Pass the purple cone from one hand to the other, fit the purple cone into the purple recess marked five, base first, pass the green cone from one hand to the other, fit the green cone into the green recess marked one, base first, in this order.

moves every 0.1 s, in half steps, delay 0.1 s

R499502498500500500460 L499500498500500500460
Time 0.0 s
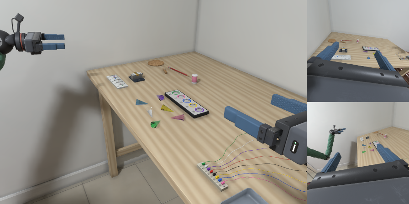C529 R543553342453507588588505547110e521603189 L412558477594507532532505405110e300648399

R495508513497500499460 L509500496496500502460
R489516536494500496460 L523498492493502503460
R482526564488500494460 L541496487486504504500
R476536584485502492467 L554494488480506505500
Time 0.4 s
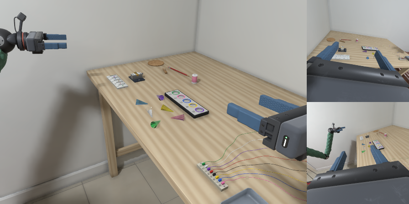C529 R542554346453509588588505547074e523602192 L414558477594509532532503405110e301647401

R473538597484502490500 L560494487479506508460
R471536598484502490500 L559494485479506508463
R471534598484502490500 L560494482479504508500
R473534597484502490500 L560494482477504508500
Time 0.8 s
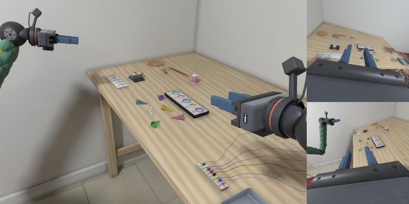C529 R536562368455524586589505546041e529600207 L428557475595519525528488405037e306642411

R473532597485502492500 L560492482477506508500
R473532601483502492500 L561492484478506506500
R472532600485502492500 L559494485478506506500
R472532600484502490500 L558494483479506508500
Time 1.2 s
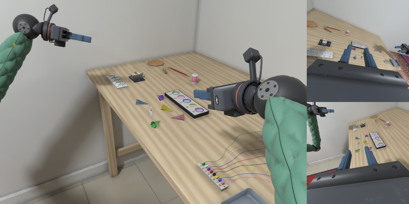C529 R530569390457536583589505544041e533596225 L441555472595527518525474407037e314636421

R472532595484502490500 L558492483479506508500e560474542
R472532595485502492500 L560492482479506508500
R473534597485502492500e503470609 L562494482478506506500
R472534600485502492500e500468611 L561494484477504508500
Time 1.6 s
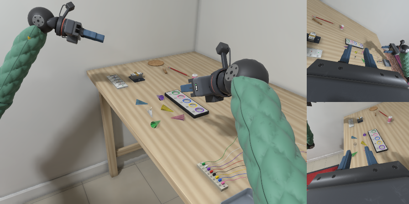C529 R524576410460547579590505543041e535592245 L453554469593534509523461411037e325632429

R474534599484502490500 L561494484477504508500
R473536597484502490500 L558492483479506508500
R471536598484502490500 L560492482478506506500
R473538592482504491500 L559492485478506506500
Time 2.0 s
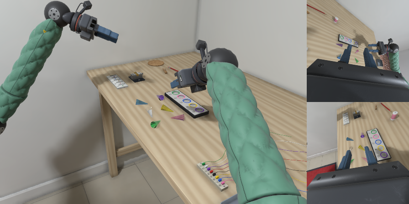C529 R519584432464559573591504542041e534586267 L466553467592540500523449417037e338627435

R473540592481504489500e472460618 L560494482478506506500
R474544590481502487500e465458618 L560494482479504508500
R473550588479502488500e457460620 L558494483479504508500
R473558584476502487500 L559492485478506506500
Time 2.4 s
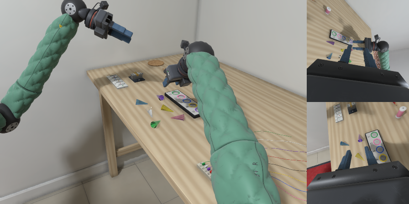C529 R513593452470571564591502541041e529579289 L480552464589544490523437426037e351623439

R479558568478502486500 L553494486480506505500e571486500
R484552550479502488500 L545494487485504505500
R490542529484502490500 L532494487489502505500
R493526512489502492500 L518496491495500503500
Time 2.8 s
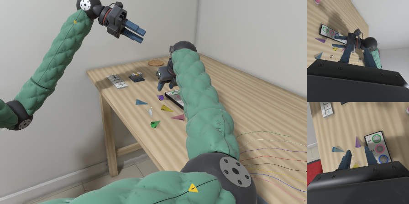C529 R509604466477582552592501540041e520573309 L490551462587546481523429434037e364620439

R498514501 L508498494
hold
L501500497500500500500
hold
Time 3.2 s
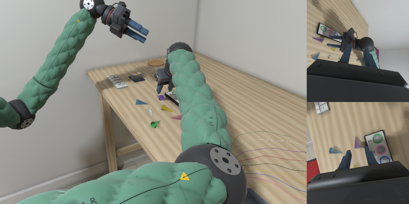C529 R509607467479584550592500539041e518572312 L492551462587546480524428435037e367619439

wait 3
L499498494
R499498494
hold
R498500496
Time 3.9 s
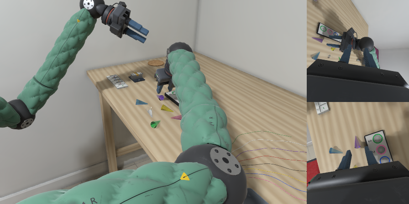C529 R509607466479584550592500539041e518572312 L492551461586546480524428435037e367619439

hold
R499502498498500501495
R496512502
R493524508
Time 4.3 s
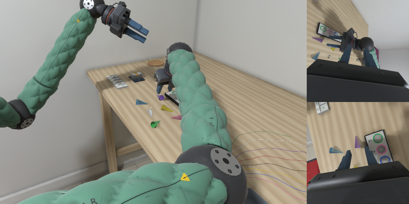C529 R509607466479584550592500539041e518572312 L492551461586546480524428435037e367619439

R491538513
R489540514
R490536511502498499500
R494526510e477504526
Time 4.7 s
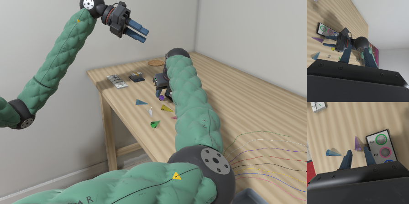C529 R507614469479585549592501539036e514575315 L492551461586546480524428435037e367619439

R496516506
R496506502
hold
R499500498
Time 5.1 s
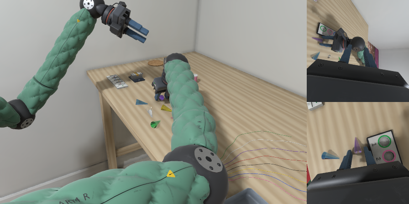C529 R506618471479584549592500540036e513576317 L492551461586546480524428435037e367619439

R501500497500500500464
hold
hold
hold
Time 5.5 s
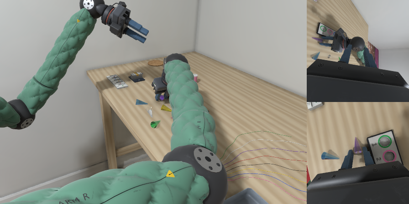C529 R506618471479584549592500540024e513576317 L492551461586546480524428435037e367619439

hold
hold
R501476493508502503500 L509510482497502504500
R502452486519504507500 L520520468492504506500
R510434464528506509500 L534532455489506510500
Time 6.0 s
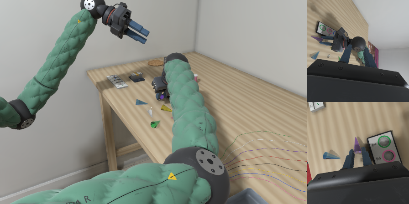C529 R506617471478584550592500539023e513576316 L492551461586547479524427436037e367619439

R514432445534506511500 L539536451488506512500e539508484
R518440427535504512500e544544402 L540538448488506512500
R521450413535504512500e539552391 L540540445488506512500
R524458402535504512500e531558383 L541540447488506512500
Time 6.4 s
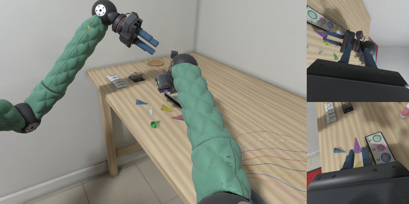C529 R509602459475567570594498535023e523583298 L501559450581551471527424442037e373621436

R523464400534504511500e520560384 L541540447486506513500
R525470395532504511500e513560383 L542542444486506513500
R526472397530504512500e504560387 L540540445486506513500
R526470397532504511500e499556390 L536540445486506513500
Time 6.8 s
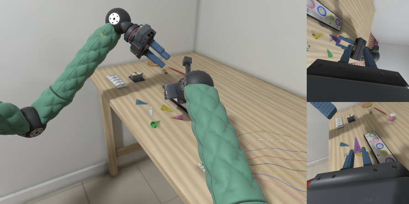C529 R514595441474549583595497531023e529594271 L509567440575555463532421447037e380623432

R525470399531504510500e493552393 L534540446486508513500
R521472413528504509500e489544412 L526534452488506512500
R518476430524504509500 L519528460490506511500
R510482455516502506500 L509518473493504508500
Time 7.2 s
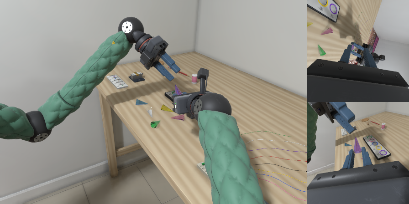C529 R519589421474529592596498528023e529604248 L516575430568558454537420453037e387625427

R506488475511500504500 L506510484495502504500
R501494488 L501504493
hold
hold
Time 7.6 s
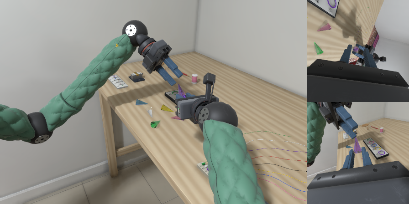C529 R521586415474521594596499527023e527608241 L518578426565558451539419456037e389626426

hold
R499502498 L499500498
hold
R499500498
L497500499
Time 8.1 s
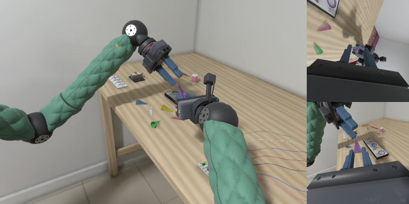C529 R521587415474521594596499527023e527608241 L518577426565558451539419456037e389626426

hold
hold
hold
L505512482
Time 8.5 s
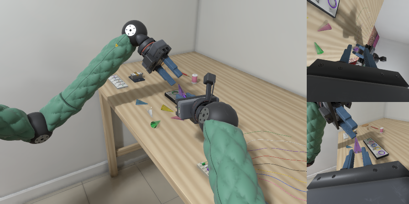C529 R521586415474521594596499527023e527608241 L518577426565558451539419456037e388626426

L507522468500502500500
L508526461
L508522465501502502500
L505518473
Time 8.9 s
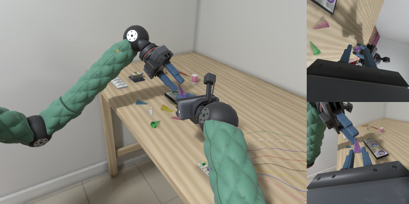C529 R521586415474521594596499527023e527608241 L519582421564558450539419455037e388628424

L503510483
hold
hold
L499500498500500500463
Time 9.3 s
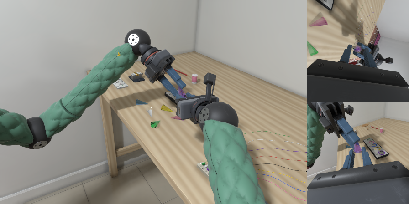C529 R521586415474521594596499527023e527608241 L520583418564559450539420455037e388629423

L499500498
hold
hold
hold
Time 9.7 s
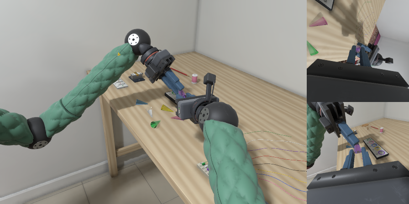C529 R521586415474521594596499527023e527608241 L520583418564559450539420455013e388629423

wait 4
L500500496
hold
hold
hold
R499500498500502500518
hold
hold
hold
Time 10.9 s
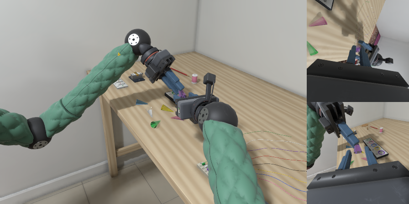C529 R521586415475521594597499526041e527608241 L520583418563559450539420455013e388629423

R500502491496496502500 L499498503505500502500
R501502479493492508500 L498494510512502506500
R507502468486490513500 L503494521520504508500
R508502461480486518500 L509500529526504512500e526450532
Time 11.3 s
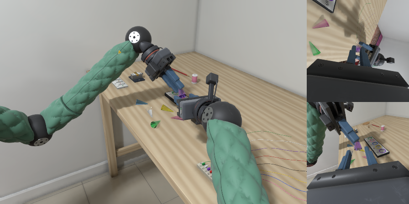C529 R522587413472523593596502529041e528607240 L520583419562562452540422452013e389627425

R507502459477484522500 L519506535531504514500e532444534
R505502460475482523500 L528514540534504515500e534440535
R502504462475482523500 L533522542534504515500e536442529
R499500465475482523500 L538528544534504515500e540444523
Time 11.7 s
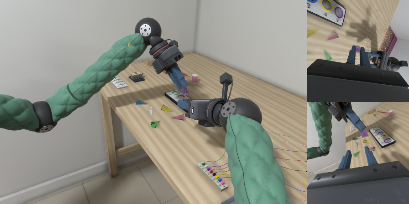C529 R523587405456532584590523538041e530603237 L525585428553578466546440434013e393617432

R500502467475482523500 L539534541534504515500
R499500470475480523500 L543540539534504515500
R497500470475482523500 L542544538532504516500
R498500472477482522500 L540548532532504516500
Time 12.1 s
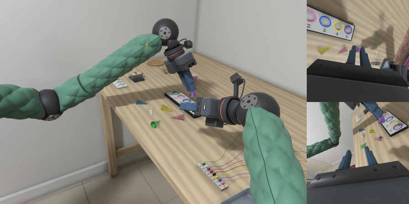C529 R523587398440537571579544543041e532599239 L533592437543589484549462421013e399607436

R499502470475482523500 L537550527534504515500
R499500470475482523500 L532550520533504513500
R500500471478484519500 L523546516530504512500
R500502476483486515500 L512538507525504510500
